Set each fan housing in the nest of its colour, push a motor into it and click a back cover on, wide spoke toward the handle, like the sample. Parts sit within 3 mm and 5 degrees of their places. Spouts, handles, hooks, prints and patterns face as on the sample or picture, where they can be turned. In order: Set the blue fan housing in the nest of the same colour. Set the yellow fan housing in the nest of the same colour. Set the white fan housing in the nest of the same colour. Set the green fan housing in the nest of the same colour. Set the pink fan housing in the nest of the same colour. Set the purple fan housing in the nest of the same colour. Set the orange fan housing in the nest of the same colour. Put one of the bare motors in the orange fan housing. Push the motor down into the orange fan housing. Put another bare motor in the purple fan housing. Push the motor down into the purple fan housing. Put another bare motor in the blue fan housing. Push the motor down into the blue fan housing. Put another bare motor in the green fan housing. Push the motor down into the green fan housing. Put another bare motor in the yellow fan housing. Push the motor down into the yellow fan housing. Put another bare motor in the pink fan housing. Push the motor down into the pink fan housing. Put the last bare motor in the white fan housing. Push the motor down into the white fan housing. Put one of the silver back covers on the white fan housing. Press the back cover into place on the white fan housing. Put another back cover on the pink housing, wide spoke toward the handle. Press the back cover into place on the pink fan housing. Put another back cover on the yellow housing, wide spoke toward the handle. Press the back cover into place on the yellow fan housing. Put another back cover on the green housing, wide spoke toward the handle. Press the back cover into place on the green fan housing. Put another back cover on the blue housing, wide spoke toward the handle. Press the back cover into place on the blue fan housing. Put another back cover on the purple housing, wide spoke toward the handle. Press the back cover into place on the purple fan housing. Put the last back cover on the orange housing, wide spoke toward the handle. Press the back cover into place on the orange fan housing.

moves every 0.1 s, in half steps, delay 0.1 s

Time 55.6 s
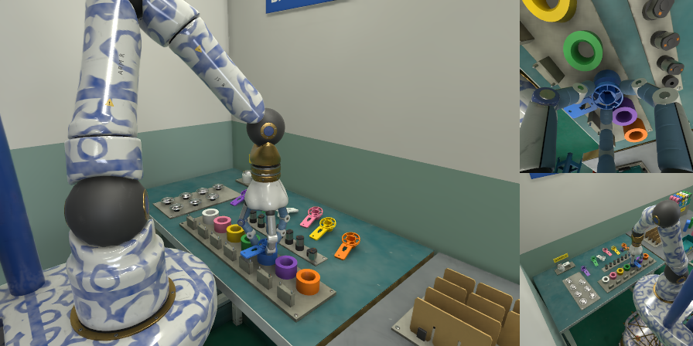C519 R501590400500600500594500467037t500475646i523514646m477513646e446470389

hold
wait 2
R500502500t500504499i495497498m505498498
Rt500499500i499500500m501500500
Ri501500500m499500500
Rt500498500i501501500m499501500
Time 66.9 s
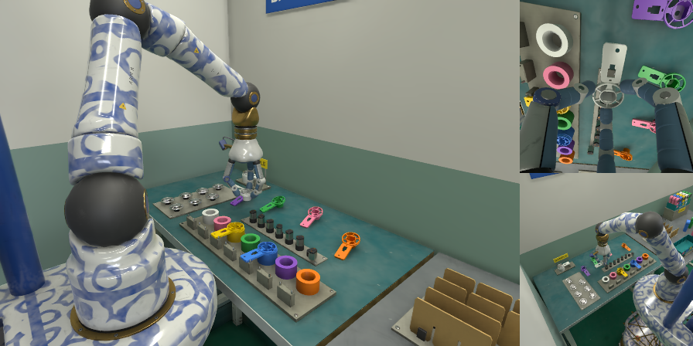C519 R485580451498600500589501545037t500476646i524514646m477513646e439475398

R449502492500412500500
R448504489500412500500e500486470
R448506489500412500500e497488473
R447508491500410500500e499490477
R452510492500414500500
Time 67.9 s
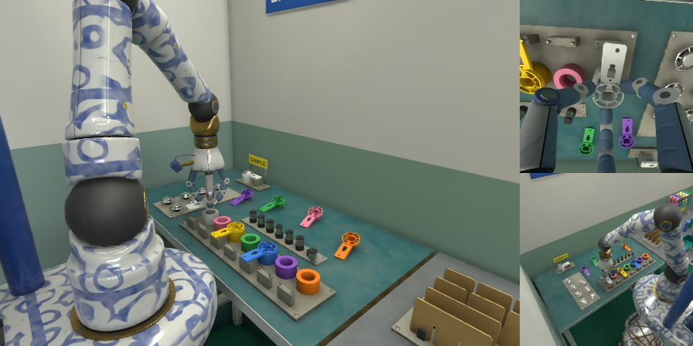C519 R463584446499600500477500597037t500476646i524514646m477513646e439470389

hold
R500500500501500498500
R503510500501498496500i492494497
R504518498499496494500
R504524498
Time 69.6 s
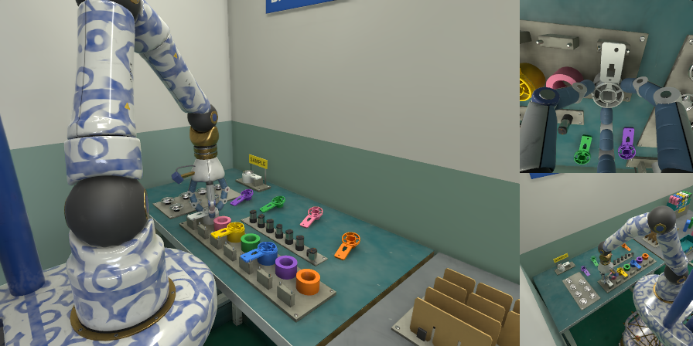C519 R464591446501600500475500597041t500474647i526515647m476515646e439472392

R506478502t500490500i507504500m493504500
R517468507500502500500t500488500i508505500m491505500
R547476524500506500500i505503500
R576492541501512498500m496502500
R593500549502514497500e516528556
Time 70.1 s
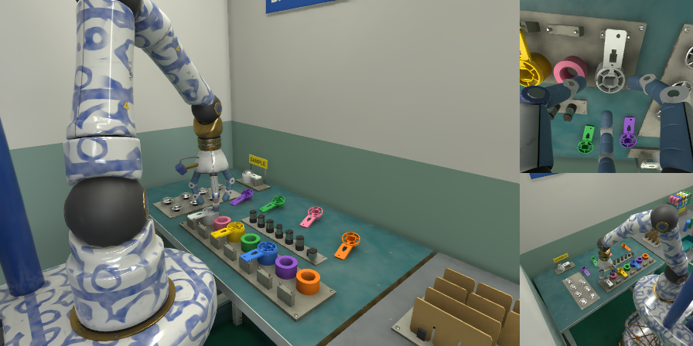C519 R471585450501600500478500598062t500461647i534519647m467520647e441473395

R594500547506514492500
R592502547509514487500
R592504547513514482500
R592504547515514479500
R588506545515514479500
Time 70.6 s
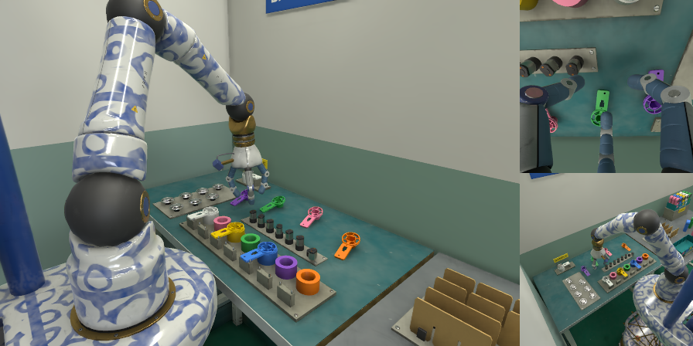C519 R495586463511599506491495599063t500460647i534519647m466520647e446480407

R576510538517512480500
R558512530515510483500
R533508516510506490500
hold
hold
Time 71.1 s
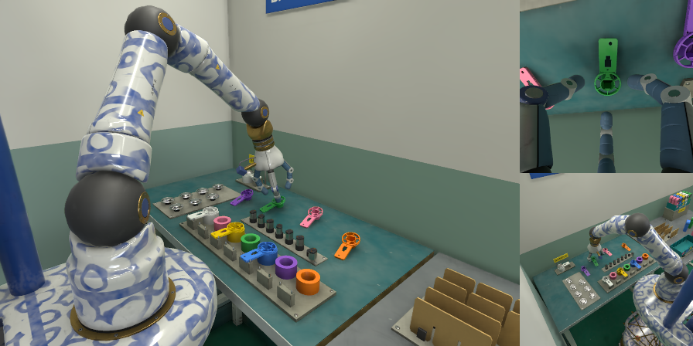C519 R511588471524596515498485599063t500460647i534519647m466520647e449484412

hold
hold
R500522503498498499500t500503500i497499500m502498500
R502542504t500505500i495497500m504497500
R502538504t500505500e503520520
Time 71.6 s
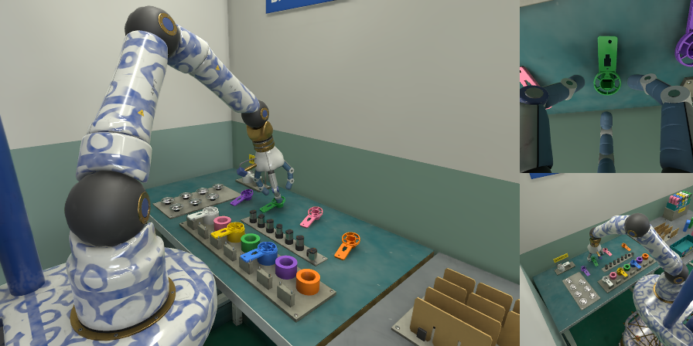C519 R511591471525596515497485599060t500462647i533519647m467519647e450486414

R503518502t500505500i495497500m504498500e500510510
Rt500505500i495497500m504498500e499504504
Rt500505500i495497500m504498500
Rt500505500i495497500m504498500
Rt500505500i495497500m504498500
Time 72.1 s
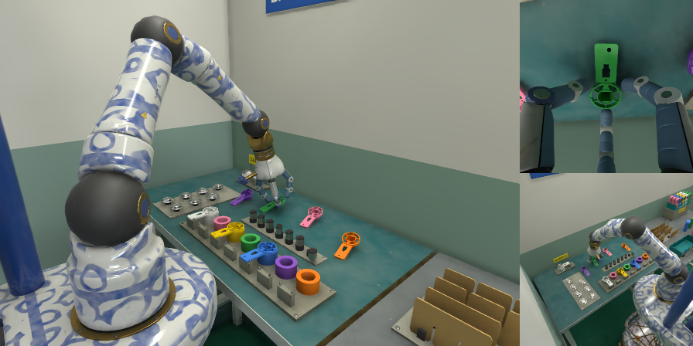C519 R511595472525596515497485599044t500470647i525514647m473516647e450488415

R501498498t500505500i495497500m504498500
R500492500t500501500i499500500m504497500
R500474500t500503499i495498498m503498499
R498456496t500506498i491495496m507496497
R494446481498498506500m508496497
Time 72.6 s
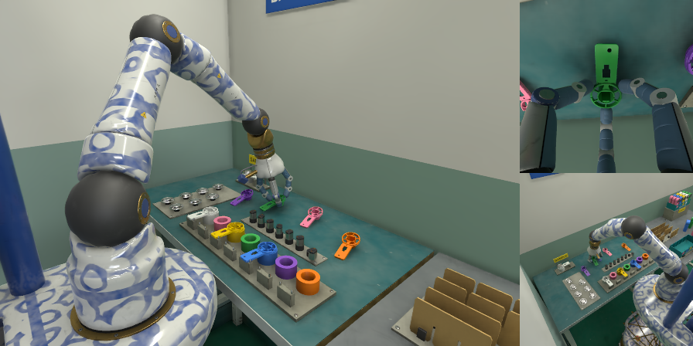C519 R511591472525596515497485599038t500473647i522513647m475514647e449485413

R488444462493496512500t500506498
R482456437487496518500t500507498i492495497m508496497
R476472418483494523500t500508497i490494496m509495496
R473486408483494523500m510494496
R473492405487494521500t500509497i489493495m510494496e503474455
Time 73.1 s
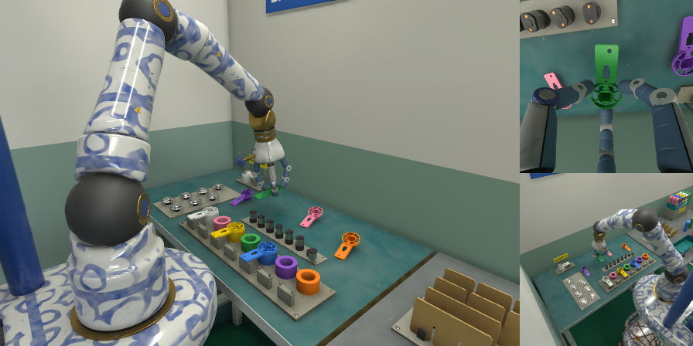C519 R507581457511599507494493600037t500474647i522512647m476514646e451476401

R470494406490494517500
R470498406491492513500
R469500403492492507500
R469504403495494504500
R469508403498494503500
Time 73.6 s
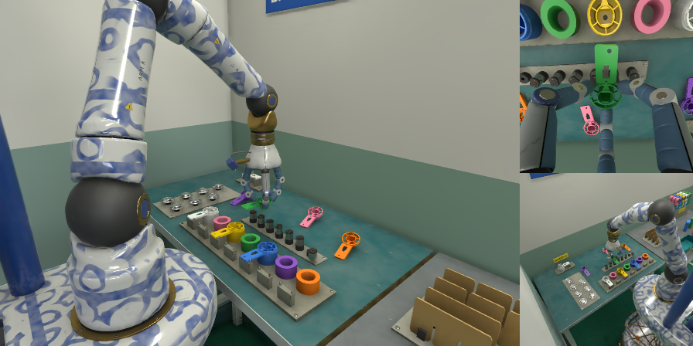C519 R499580432500600501488499599037t500474647i522512646m476514646e450469384

R471512407499494502500
R475518422497494500500
R480522443497496500500
R489516472
R497506490
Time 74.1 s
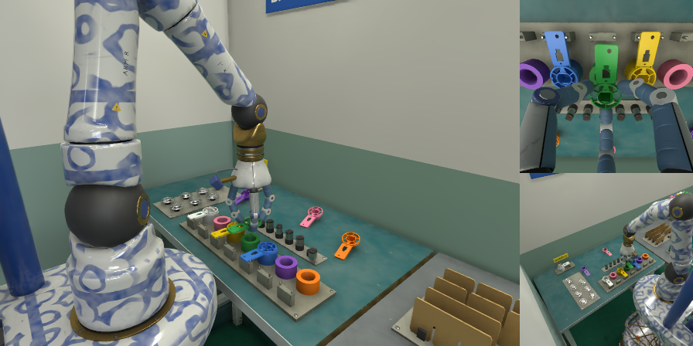C519 R492584412500600500484500599037t500474647i522512646m476514646e450465371

hold
hold
R498510499500498497500
R497520498501498496500
R497526500
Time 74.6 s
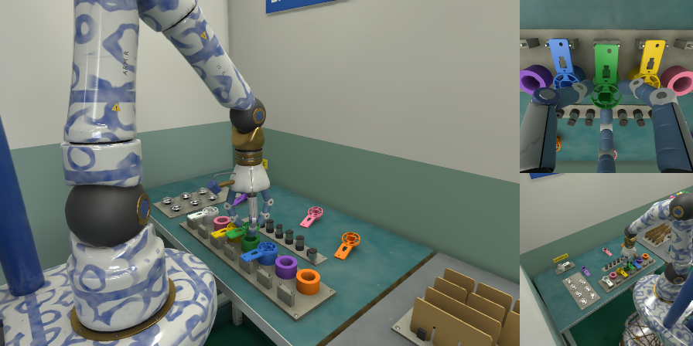C519 R492586411501600500483500599037t500474647i522512646m476514646e450465373

R500524500
R500518500
R500510500
R500504500
hold
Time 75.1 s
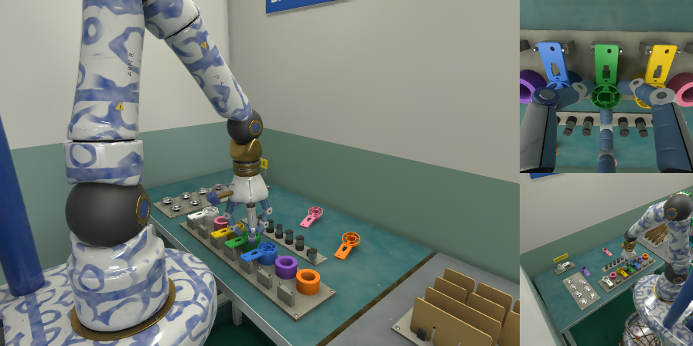C519 R492590412502600500483500599036t500474647i522512646m476514646e451466377

hold
R500502500t500507497i492495497m508495497
Rt500502499i497498499m503498499
Rt500499500i501500500m499500500
Rt500499500i501501500m499501500
R500498500t500499500i502501500m499501500
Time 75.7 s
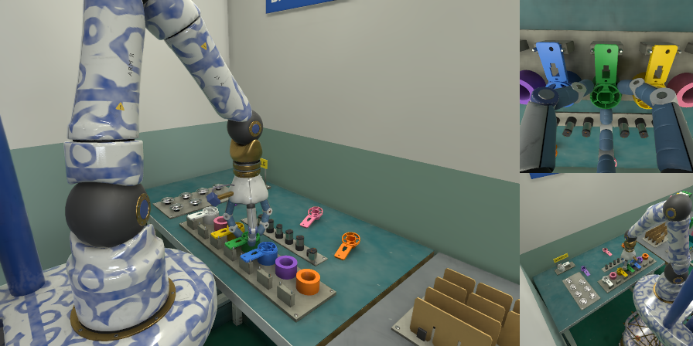C519 R492591412501600500483500599039t500472647i522512646m475514647e451466377

R502492501t500498500i502502500m498501500
R508478506500498500500t500494500i506504500m496503500
R518468516t500489500i510506500m491505500
R546476539500494500500i509505500m493504500
R573490563501492498500
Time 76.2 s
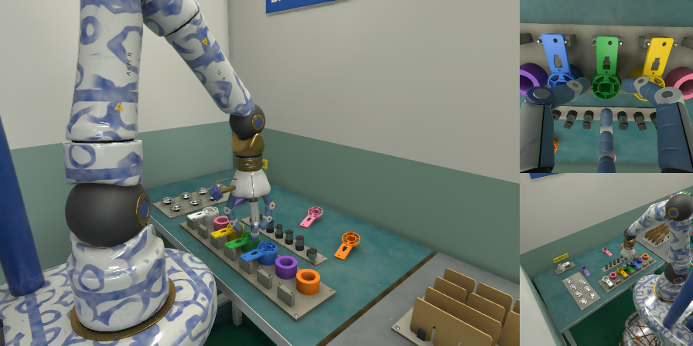C519 R495586414501600500482500598056t500463647i530517647m469518647e451467378

R586500576502490497500e527532589
R588502577508490493500e530534577
R586504576513488489500e535532558
R587504574517488487500e538530543
R586504573519490484500
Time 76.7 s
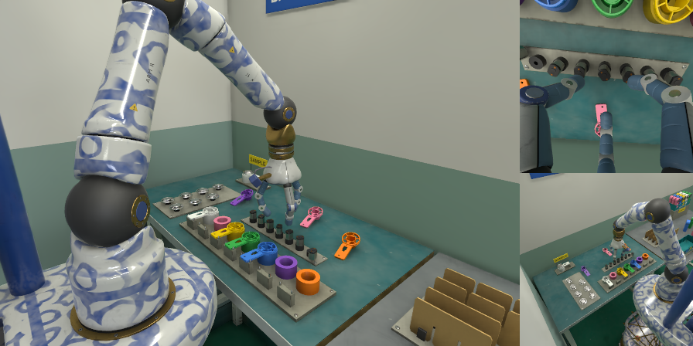C519 R517586434506600506472496596063t500460647i534520647m466520647e460475396

R584506572520490483500
R573510563520492483500
R556512549518494486500
R531508528512496491500
hold
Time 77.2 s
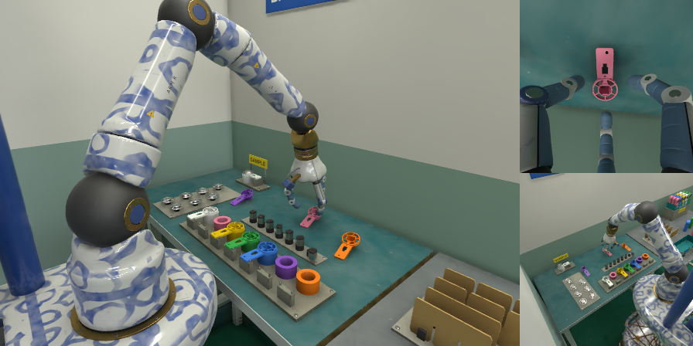C519 R535588450516596522464485592063t500460647i534520647m466520647e469481401

hold
hold
hold
R502520501t500503500i498499500m502499500
R502538504t500505500i496498500m504497500
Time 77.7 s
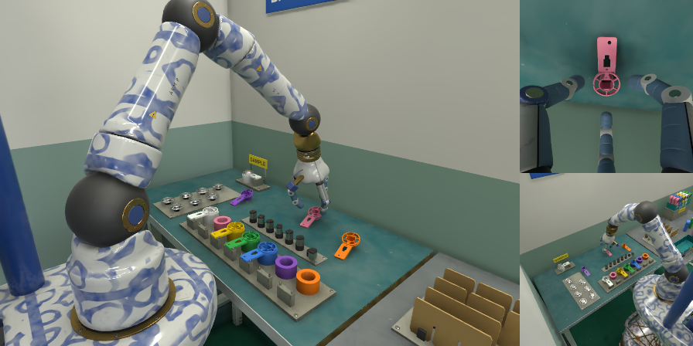C519 R536589451517596523464485592063t500460647i534520647m466520647e470482402

R504534505t500505500m504497500
R503518502t500506500i496498500m504497500
Rt500505500i496498500m505498500
Rt500506500i496498500m505498500
Rt500505500i496497500m505498500
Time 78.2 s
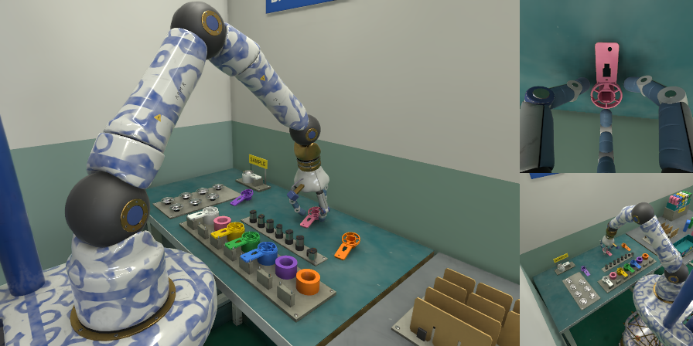C519 R536595452517596523464485592048t500469647i528517647m472516647e472484403

Rt500505500i496497500m504497500
R500498500t500505500i496497500m504497500
R500492500t500505500i496498500m504497500
R500474500t500503499i497499499m503498499
R497456498t500505497i493496497m508496497
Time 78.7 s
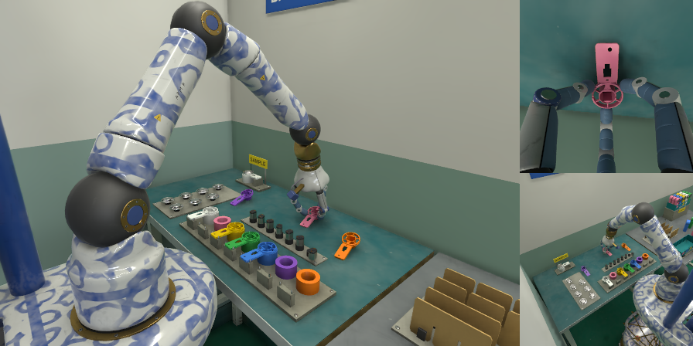C519 R536594452517596523464485592038t500475647i525514647m476514647e471483403

R479444495495502504500t500509496i489493495m512493495
R458444489490504510500e456478492
R431458486484506515500e450480493
R413474480480508517500m511494495e453482493
R403486476480508517500e455484490
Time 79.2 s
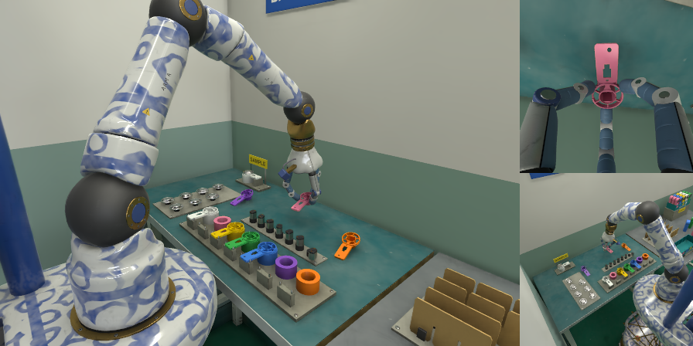C519 R525582449511598515468490594037t500475646i524513646m477513647e461477399

R401490477483510517500
R401494477485510514500
R399498475487508511500
R399502475492508507500
R397504474496508505500
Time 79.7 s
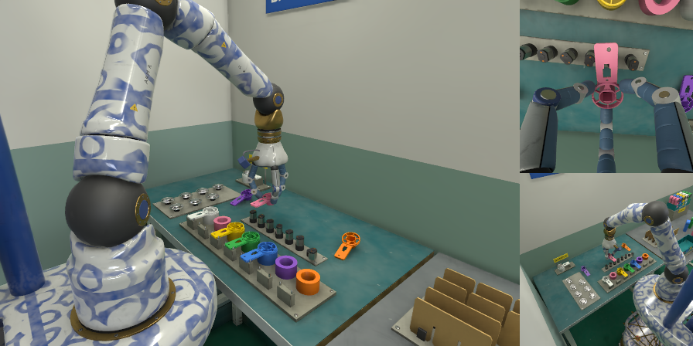C519 R499580442501600501476499597036t500475646i524513646m478513646e450472392

R399508473498510503500
R405512475499510502500
R420518481499506502500i489495496
R441522486499504502500
R469516492
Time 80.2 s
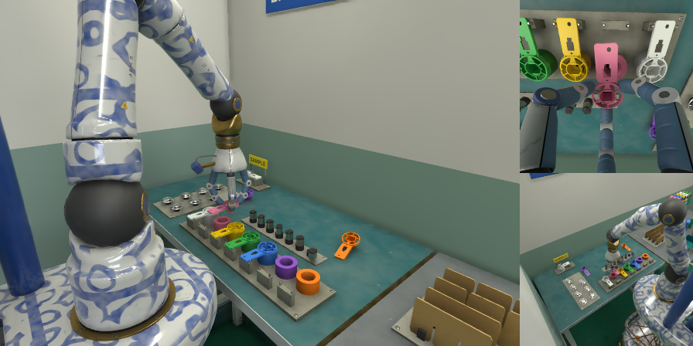C519 R476583435500600500483500599036t500475646i524513646m477513646e444467382

hold
R498500499
hold
R500502500
R501510498502504501500
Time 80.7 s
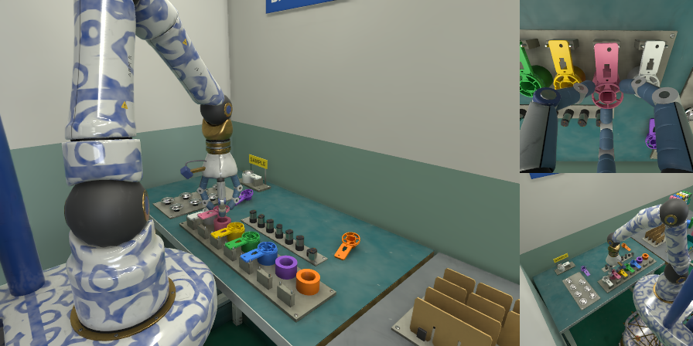C519 R473585435499600500484500599036t500475646i524513646m477513646e444467382

R501518498503508502500
R501524498503506502500
R501524498
R500518500
R500510500
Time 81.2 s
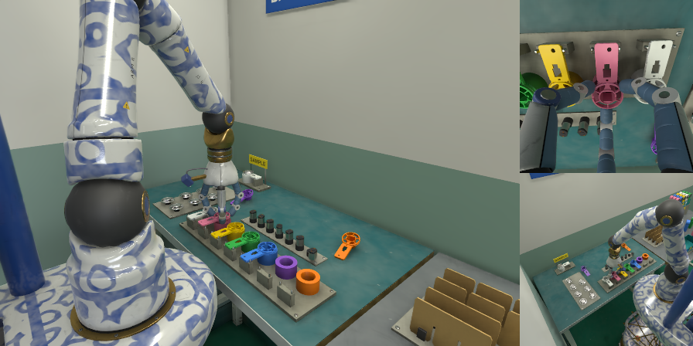C519 R473590435498600502487498599036t500475646i524513646m477513646e444469386

hold
R500502500
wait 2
R500500500t500506498i491497497m508495497
R500502500t500502499i497499499m503498499
Rt500499500i501500500m499500500
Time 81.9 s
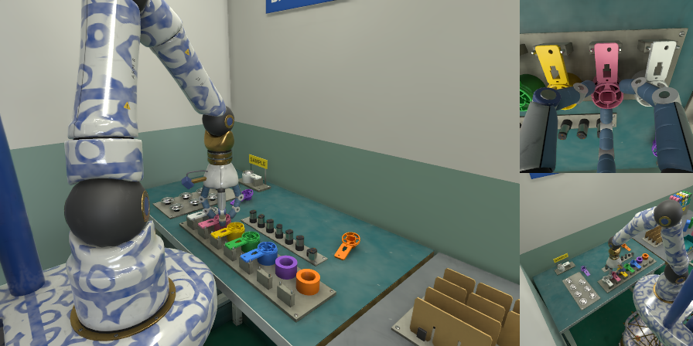C519 R473591434498600502487498599037t500475646i524514646m477513646e444469387

R500500500t500499500i501500500m499501500
R500496500t500498500i501501500m499501500
R500490500t500497500i502501500m498501500
R501478506t500493500i505503500m495502500e493496490
R504468518t500488500i509506500m491505500
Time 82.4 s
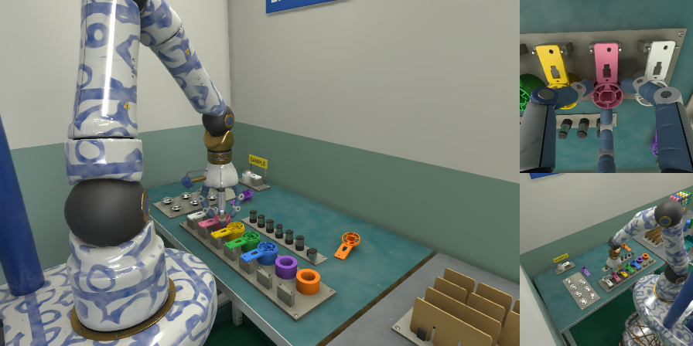C519 R473589435498600502487498599043t500472646i527515646m475515647e444468385

R512476551500496500500i507504500
R521490583501494498500
R525502598504494495500
R525502601506494492500
R525502601511494488500
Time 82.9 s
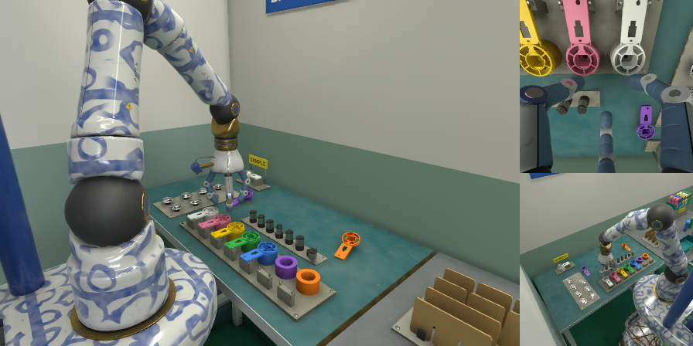C519 R478586452500600503483497599062t500461646i534519647m466519647e443474398

R524504599513494485500
R522504598517494480500e483532547
R523506597518494479500e480534545
R518510583517496480500
R517512565515496483500
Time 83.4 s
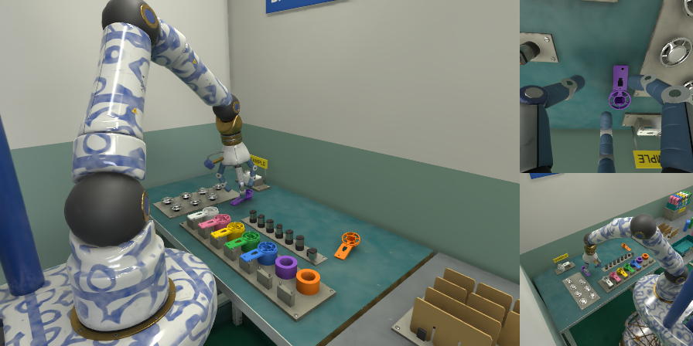C519 R484587478514598515477489597063t500461646i534519647m466519647e440483411

R508508536510498490500
R503502512
hold
hold
R503522502501500498500t500502500i497499500m503499500
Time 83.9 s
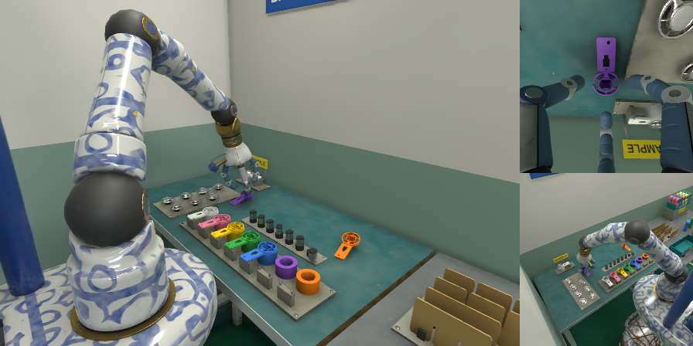C519 R486588485520596520476485596063t500461646i534519647m466519647e439485413

R505540504502498497500t500505500i496498500m505497500
R505536504i496498500
R503518500t500505500i496498500m504497500
R503506500t500504500i496498500m504497500
Rt500504500i496498500m505497500
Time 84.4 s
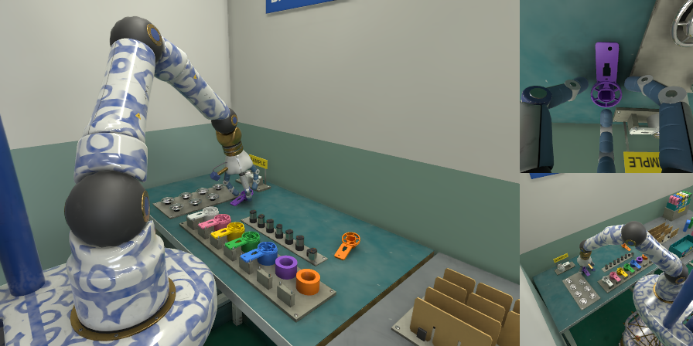C519 R487595486521596521475485596051t500467646i529517647m471516647e440488416

Rt500504500i496498500m505498500
Rt500504500i496498500m505498500
R500496500t500504500i496498500m505498500
R500492500t500504500i496497500m505497500
R498472499t500501500i498499499m502499499
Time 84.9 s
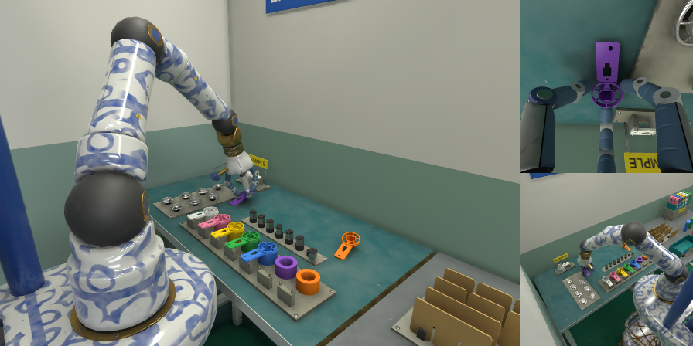C519 R487595486521596521475484596039t500472647i525514647m477513647e440488415

R500452493499500502500t500504498i494497497m506496497
R508444469494502505500t500507497i490494496m510494495
R517448440490502510500t500509497i489494496m511493495
R524462413488502513500
R529478397487502515500e526464452
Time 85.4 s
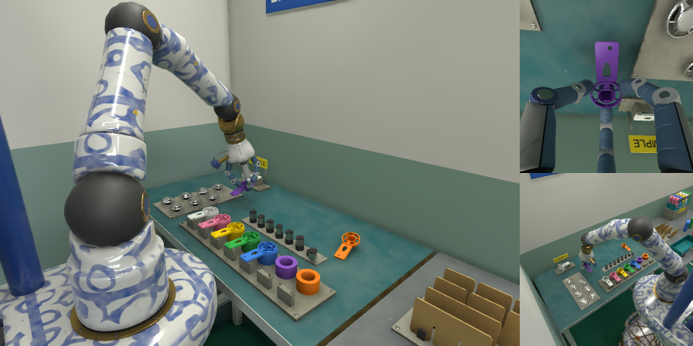C519 R489583477516597517476487596037t500473646i524513646m478512646e443479406

R529488390485502517500e523470455
R528492387484502515500
R530494385486502512500
R528496387489502512500
R528498387490502510500
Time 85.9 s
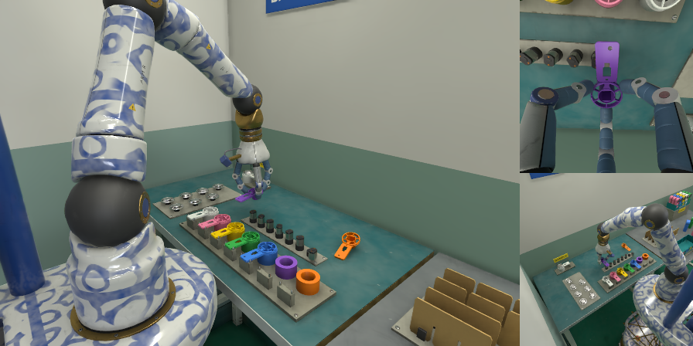C519 R496580448504600506479495598037t500473646i524513646m478512646e449472392

R530500388491504508500
R530502385
R530504385496502502500
R528504387497502500500
R528506387497502500500
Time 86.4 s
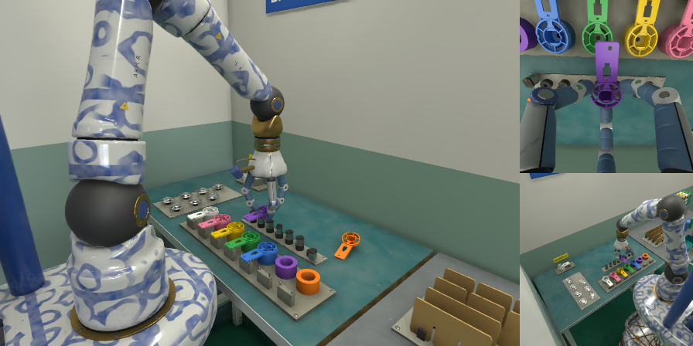C519 R504580418499600502481498598037t500473646i524513646m478512646e453467378

R527508386497502500500
R528512391497504500500
R523518408
R519522430
R511514461
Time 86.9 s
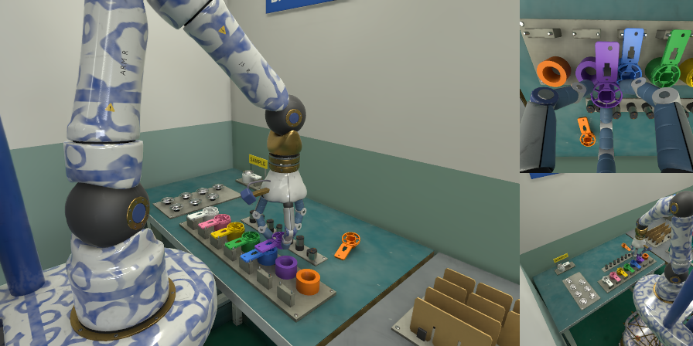C519 R511584392499600502483498599037t500473646i524513646m478512646e456465370

R505506486
hold
R500500500
R500500500
R500508500500500497500e499502514
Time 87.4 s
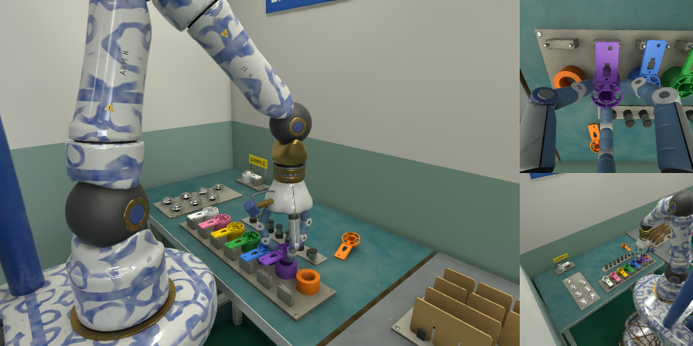C519 R512585389499600501483499599037t500473646i524513646m478512646e457466371

R499518502e503504522
R500522503e508506523
R500522500498502499500
R500516500
R500510500
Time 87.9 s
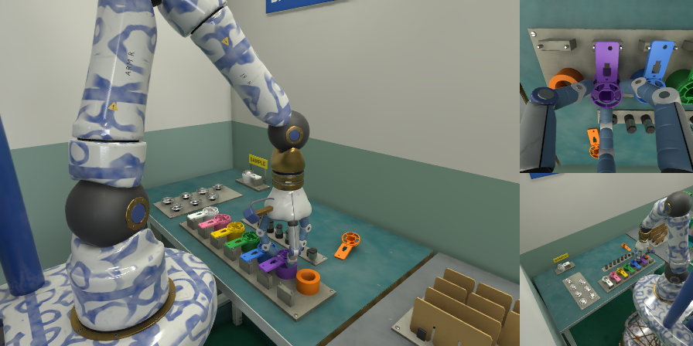C519 R512590389501600500484500599037t500473646i524513646m478512646e458467376

Ri489495496m511495496
R500502500
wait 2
Rt500506498i492496497m508495497
R500502500t500502499i497499499m503498499
Rt500499500i501500500m499500500
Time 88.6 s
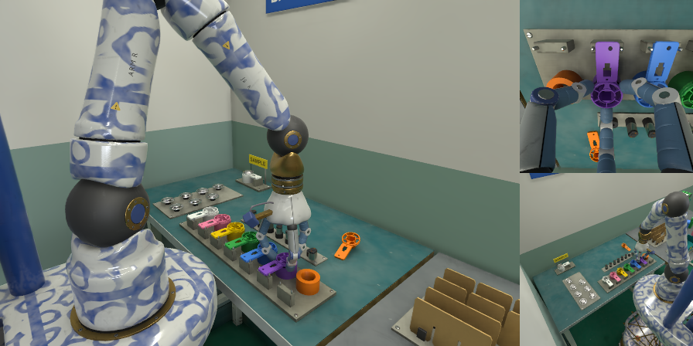C519 R512591389501600500484500599037t500473646i524514646m478513647e459467377

R500498500t500499500i501501500m499501500
R500496500t500498500i501501500m498501500
R502492501t500498500i502501500m498501500
R503478502500498500500t500495500i505503500m494503500
R512466507t500490500i509505500m490506500
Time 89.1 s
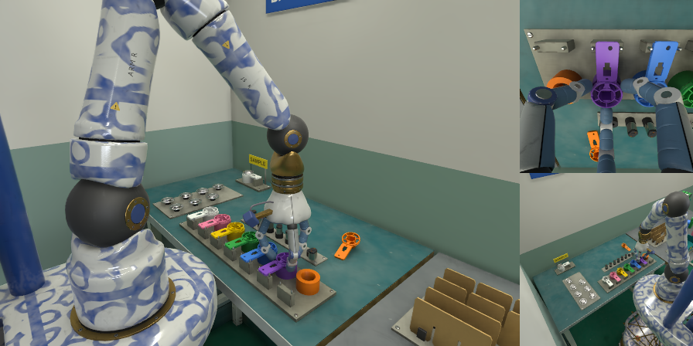C519 R512590389501600500484500599043t500470646i526515646m475514647e458467375

R538474523500494500500i507504500
R565490540500490500500
R578502550504488498500
R579502548508488493500
R579502548513488489500
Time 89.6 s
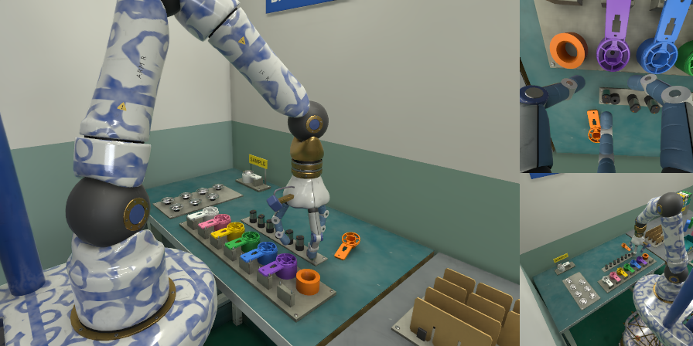C519 R525586398501600502477499597063t500461646i534520646m466520647e465471384

R579502548515488486500
R579504548520488483500e537520514
R576506546521488481500
R566510539519490481500
R551512528516494485500
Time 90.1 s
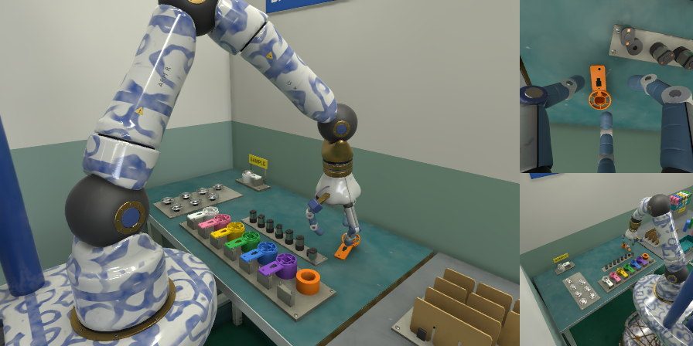C519 R546587411513598517465488593063t500461646i534520646m466520647e475476388

R528508516510496490500
R511502505
hold
hold
R499522502503500500500t500502500i498499500m503498500
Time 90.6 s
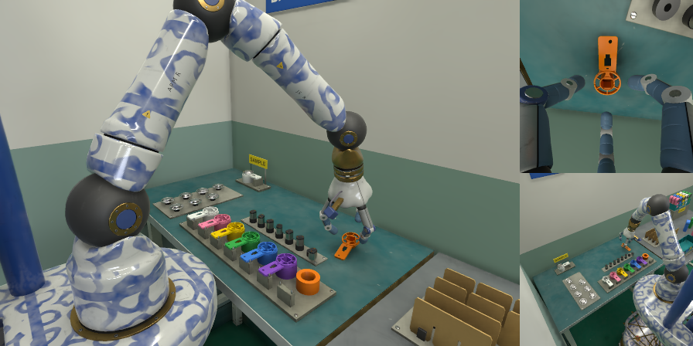C519 R551588414518596523462485591063t500461646i534520646m466520647e478477387

R501542506t500504500i496498500m504497500
R502536504t500504500m504497500
R502516501t500504500i496497500m505497500
R500504500t500504500i496497500m505497500
R502502501t500504500i496498500m505497500
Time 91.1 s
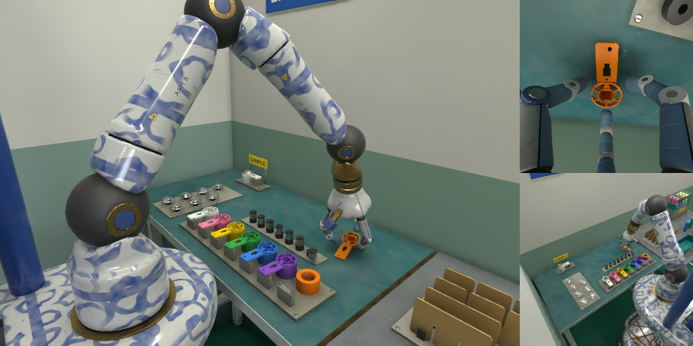C519 R552595415518595524462484591052t500466646i530517646m471516647e482480388

Rt500504500i496498500m505497500
Rt500504500i496498500m505497500
R500496500t500504500i496498500m505497500
R500492500t500504500i496498500m505497500
R498472499t500500501i499499500m502499499
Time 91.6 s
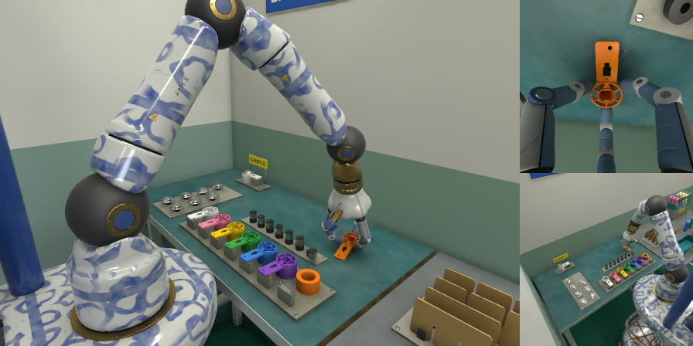C519 R552594415518595524462484591040t500472646i525514647m477513647e482480388

R496452495499502502500t500503499i495497498m506497497
R483440480491504508500t500507497i491495496m510495495
R467442461484506515500t500509496i488494495m511494495
R451456439477510521500
R438476422475512524500e468484496
